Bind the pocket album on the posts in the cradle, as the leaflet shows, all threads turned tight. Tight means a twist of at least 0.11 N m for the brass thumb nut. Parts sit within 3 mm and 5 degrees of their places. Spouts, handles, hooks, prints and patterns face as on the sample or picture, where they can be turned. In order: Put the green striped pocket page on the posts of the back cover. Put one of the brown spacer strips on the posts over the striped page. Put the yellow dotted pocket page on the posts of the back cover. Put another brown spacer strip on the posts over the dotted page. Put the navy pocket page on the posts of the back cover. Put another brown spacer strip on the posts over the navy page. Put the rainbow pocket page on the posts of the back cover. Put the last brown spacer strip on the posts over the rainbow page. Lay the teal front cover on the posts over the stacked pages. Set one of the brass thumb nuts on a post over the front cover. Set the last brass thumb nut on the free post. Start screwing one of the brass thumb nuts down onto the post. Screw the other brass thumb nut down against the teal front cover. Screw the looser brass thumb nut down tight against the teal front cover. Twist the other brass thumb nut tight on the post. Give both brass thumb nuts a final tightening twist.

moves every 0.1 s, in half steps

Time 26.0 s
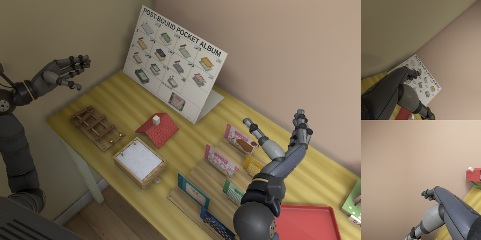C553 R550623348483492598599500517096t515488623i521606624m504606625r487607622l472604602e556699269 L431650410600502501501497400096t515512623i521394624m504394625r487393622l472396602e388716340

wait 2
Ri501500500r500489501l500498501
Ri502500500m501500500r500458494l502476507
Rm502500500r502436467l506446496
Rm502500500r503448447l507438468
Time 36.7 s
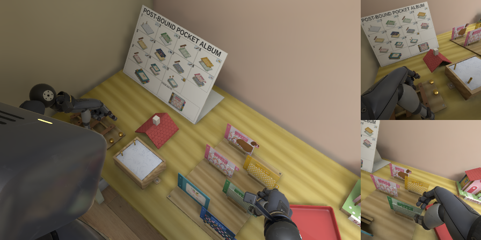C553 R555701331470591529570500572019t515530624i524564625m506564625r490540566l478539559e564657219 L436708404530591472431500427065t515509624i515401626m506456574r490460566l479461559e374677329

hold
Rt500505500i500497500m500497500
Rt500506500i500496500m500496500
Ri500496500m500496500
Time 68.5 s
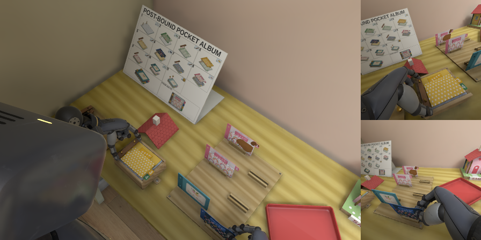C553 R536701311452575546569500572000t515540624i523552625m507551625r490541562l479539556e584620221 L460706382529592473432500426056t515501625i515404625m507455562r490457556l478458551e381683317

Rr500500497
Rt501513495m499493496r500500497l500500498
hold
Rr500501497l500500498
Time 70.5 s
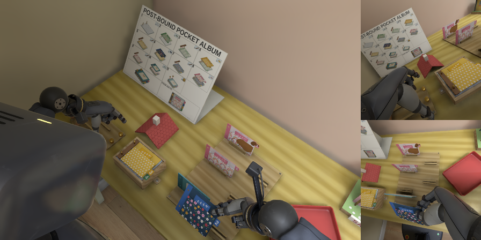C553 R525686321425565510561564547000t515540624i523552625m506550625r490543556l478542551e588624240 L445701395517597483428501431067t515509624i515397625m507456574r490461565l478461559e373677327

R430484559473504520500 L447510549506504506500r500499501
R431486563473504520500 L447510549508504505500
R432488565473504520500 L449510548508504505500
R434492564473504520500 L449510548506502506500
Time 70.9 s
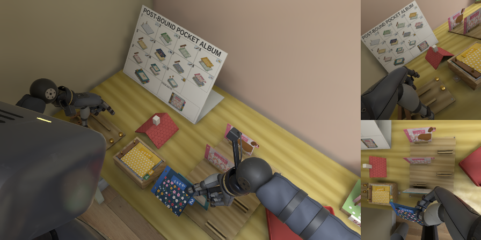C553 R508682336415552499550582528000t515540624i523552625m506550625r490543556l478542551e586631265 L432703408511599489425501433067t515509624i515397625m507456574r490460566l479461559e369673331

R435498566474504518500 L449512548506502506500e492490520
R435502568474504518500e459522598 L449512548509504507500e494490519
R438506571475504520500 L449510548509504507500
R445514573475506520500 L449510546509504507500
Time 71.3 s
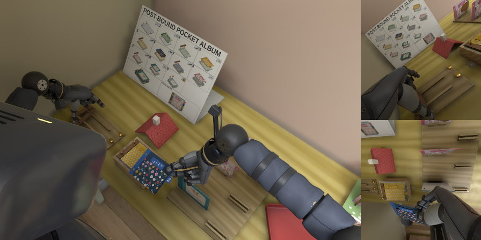C553 R494682350408538493538592509000t515540624i523552625m506550625r490543556l478542551e577637286 L421706418506600494424501435067t515509624i515397625m507456574r490460566l479461559e367670336

R452524573473506518500 L452512543509504507500
R463534573473504518500 L460510536507504508500
R473542572475504520500 L473506527506504506500
R487544558480504516500 L488502513
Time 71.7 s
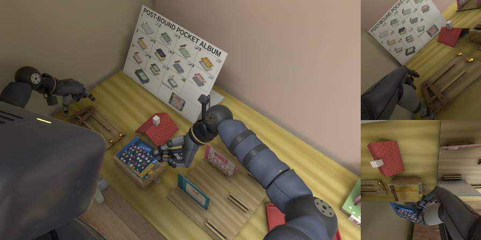C553 R485688366403523489524597489000t515540624i523552625m506550625r490543556l478542551e562644302 L412708427501600500422500438067t515509624i515397625m507456574r490460566l479461559e366667340

R495534540484504510500
R500516519
hold
hold
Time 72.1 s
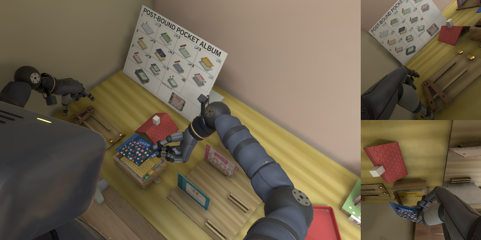C553 R484692372402517489519596482000t515540624i523552625m506550625r490543556l478542551e555646307 L411708427500600500422500438067t515509624i515397625m507456574r490460566l479461559e366667340

hold
R500506500 L500508500t500503499i500497499
R500512500503502501500 L500514500
R499516498504502501500 L499520498
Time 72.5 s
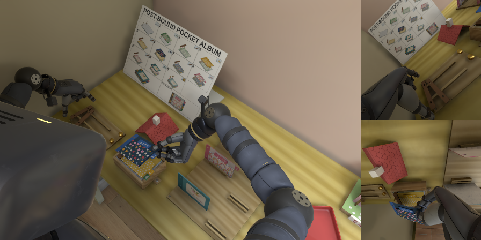C553 R484694372402517490519597482000t515540624i523552625m506550625r490543556l478542551e555646306 L411710427500600500422500438070t515511623i515395624m507456574r490460566l479461559e366668339

R501516497506502500500 L499524498501500502500
R501516497 L502524499
R499514498504500499500 L502520499
R500510500 L500516500
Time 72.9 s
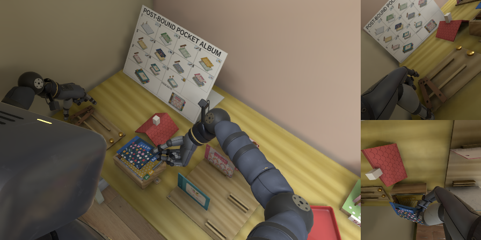C553 R484697371402518491519597486000t515540624i523552625m506550625r490543556l478542551e555648305 L411714427500600500422500438071t514512623i515394624m507456574r490460566l479461559e367669339

R500508500 L500512500t500492502i500510502
R501508497t501514495i499495498 L500506500t500485501
R501506497 Li500509501
Lt500496500i500505500
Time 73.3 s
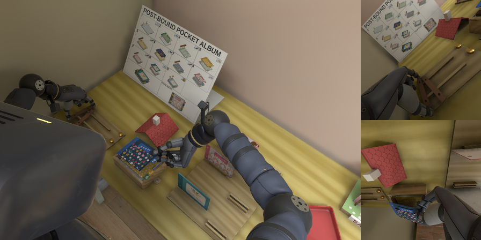C553 R484699371402518491519597486000t515540624i524552625m506550625r490543556l478542551e555649304 L411716427500600500422500438058t515502625i515403625m507456574r490460566l479461559e368669339

R501502502 Lt500501501i500506501
Lt501495502i501511502m500500498r500500498l500500498
R498500501 Lt501485502i501514502m500500497r500500497
R497500499 Lt501483502l501500497
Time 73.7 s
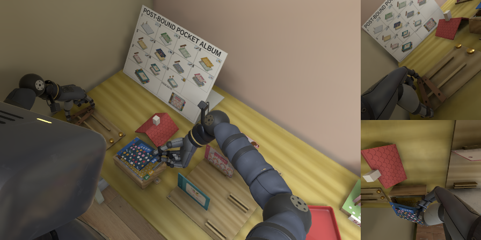C553 R484699371402518491519597486000t515540624i524552625m506551625r490543556l478542551e555649305 L411716427500600500422500438057t515504625i515406626m507456573r490460564l479460558e368669339

R499500496 Li500513501m500500497r500500497
R501500497 Lt500485501m500500497r500500497l501500498
R504500499 Li500514501m500500497l500500498
R503500501 Lm500500497r500500497l500500498
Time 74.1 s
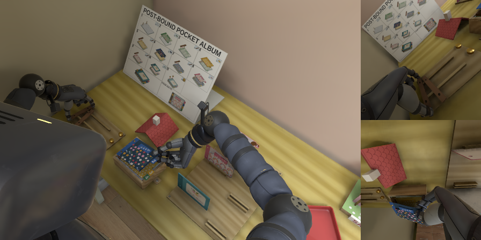C553 R484699371402518491519597486000t515540624i524552625m506551625r490543556l478542551e555649304 L411716427500600500422500438056t515502625i515405626m507456569r490460561l479460555e368669339

R501502502497500499500
R497504503497500497500 Lm500500497r500499497l500499498
R496504501496500495500
R498504501496500495500 Lm500500497l500499498
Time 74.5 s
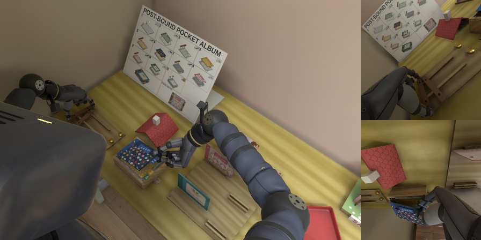C553 R484700371402520491521596484000t515540624i524552625m506551625r490543556l478542551e554649306 L411716427500600500422500438056t515502625i515405626m507456566r491460558l479460553e368669339

R500504500
R500504500497500499500 Lm500499498r499499499l500499498
hold
hold
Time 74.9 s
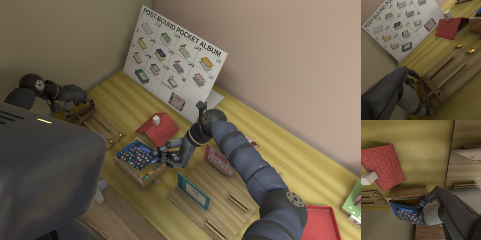C553 R484701371403521491523596482000t515540624i524552625m506551625r490543556l478542551e553648306 L411716427500600500422500438056t515502625i515405626m507455563r490459557l478459551e368669339

Lr500499499
R502498499t501510497i499496499m499495498
Rt500503499i500499499m500498499
Rt500499500i500501500m500501500
Rt500498500i500502500m500502500
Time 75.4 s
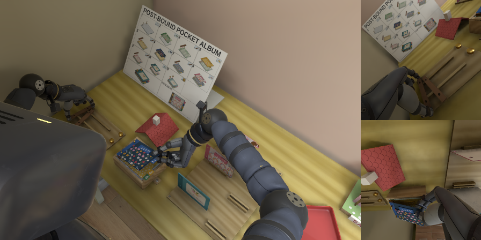C553 R484701371403521491523596482000t515539624i524553625m506551625r490543556l478542551e553648306 L411716427500600500422500438057t515502625i515405626m507455563r490458556l478458551e368669339

Rt500497500i500503500m500503500
Rt500496500i500504500m500504500
Rt500492500i500509500m500510500r500500503l500498504
Rt500495500r500499504l500499503
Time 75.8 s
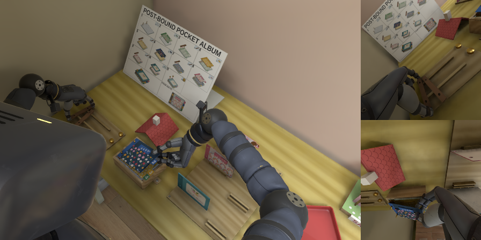C553 R484701371403521491523596482005t515535624i524556625m506555625r490543556l478542551e553648306 L411716427500600500422500438057t515502625i515405626m507455563r490458556l478458551e368669339

Rr500498507l501498506
Rr500499504l501500503
Rr500501504l500500503
Rr500500502l500500502
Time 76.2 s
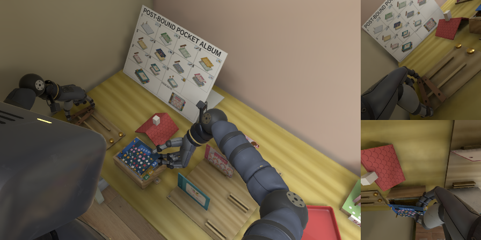C553 R484701371403521491523596482017t515531624i524563625m506563626r490541562l479540556e553648306 L411716427500600500422500438057t515502625i515405626m507455563r490458556l478458551e368669339

R502498499r500500502
R504498501
R508500504r500499501l501500501
R513502508r500499501
